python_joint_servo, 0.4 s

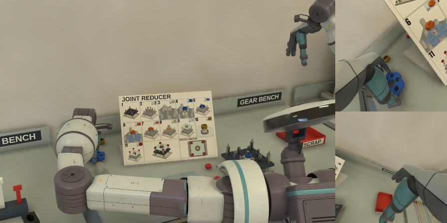R joints 149 41 -56 92 -102 113 -135, 720 -220 459, 0 0 -100, 100 0 0, 119, tips 21 -13 152, 30 130 154, 6 130 155. L joints 126 82 -83 89 88 -58 2, 766 628 26, 1 0 -100, -100 9 -1, 60, tips 21 -2 153, 22 -110 155, 9 -54 88. Torso joints 246. Base. Camera -961 575 959, 91 -14 -39, -14 -99 2
right.servo_j([2.596, 0.720, -0.974, 1.611, -1.786, 1.977, -2.361])
right.gripper.move(0.119)
right.move_thumb(0.021, -0.013, 0.152)
right.move_index(0.030, 0.130, 0.154)
right.move_middle(0.006, 0.130, 0.155)
left.servo_j([2.208, 1.428, -1.449, 1.556, 1.543, -1.015, 0.041])
left.gripper.move(0.060)
left.move_thumb(0.021, -0.002, 0.153)
left.move_index(0.022, -0.110, 0.155)
left.move_middle(0.009, -0.054, 0.088)
torso.move(0.246)
base.move(0.000, 0.000, 0.000)

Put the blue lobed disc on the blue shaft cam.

right.servo_j([2.594, 0.721, -0.974, 1.612, -1.786, 1.976, -2.361])
left.servo_j([2.352, 1.395, -1.417, 1.523, 1.540, -1.184, 0.063])
left.gripper.move(0.045)
left.move_thumb(0.021, -0.009, 0.153)
left.move_index(0.021, -0.102, 0.155)
left.move_middle(0.009, -0.054, 0.082)
